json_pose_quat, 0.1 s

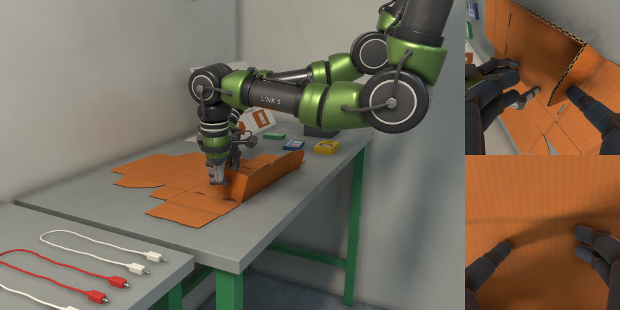R 601 16 19, 7 -1 -100, 0 -100 1, 72, tips 0 -45 145, 12 44 146, -12 45 145. L 521 124 82, 20 -69 -69, -19 67 -72, 53, tips 0 36 145, 12 -34 146, -12 -34 146. Base. Camera 39 954 387, 47 -84 -28, -87 -49 -1
{"right": {"position": [0.601, 0.016, 0.019], "rotation": [0.004, 0.999, 0.001, 0.037], "gripper": 0.072, "thumb": [0.000, -0.045, 0.145], "index": [0.012, 0.044, 0.146], "middle": [-0.012, 0.045, 0.145]}, "left": {"position": [0.521, 0.124, 0.082], "rotation": [0.055, -0.130, 0.911, -0.387], "gripper": 0.053, "thumb": [0.000, 0.036, 0.145], "index": [0.012, -0.034, 0.146], "middle": [-0.012, -0.034, 0.146]}, "base": [0.000, 0.000, 0.000]}

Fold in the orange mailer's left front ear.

{"right": {"position": [0.595, 0.012, -0.003], "rotation": [0.012, 0.999, 0.003, 0.035], "gripper": 0.071, "thumb": [0.000, -0.044, 0.146], "index": [0.012, 0.044, 0.147], "middle": [-0.012, 0.043, 0.147]}, "left": {"position": [0.500, 0.089, 0.083], "rotation": [0.023, -0.054, 0.919, -0.391], "gripper": 0.052, "thumb": [0.000, 0.035, 0.145]}}
